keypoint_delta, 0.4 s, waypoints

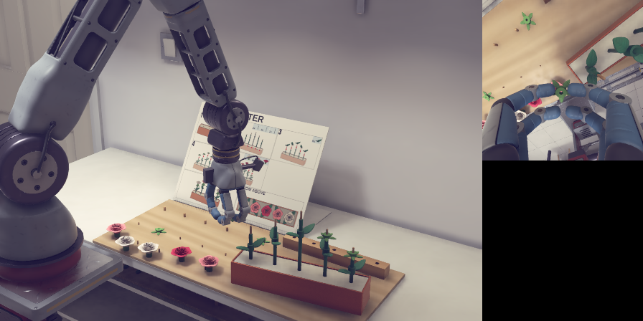R -35 661 1300, 0 100 0, 47 0 -89, 16, tips 19 -18 131, 18 15 131, -18 12 129, -18 -11 129. Base. Camera 802, 0 37 93, 100 0 0

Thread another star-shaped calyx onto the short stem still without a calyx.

R530480463513500488489500510t500502499i500498499m500500501r500499501 B500500500
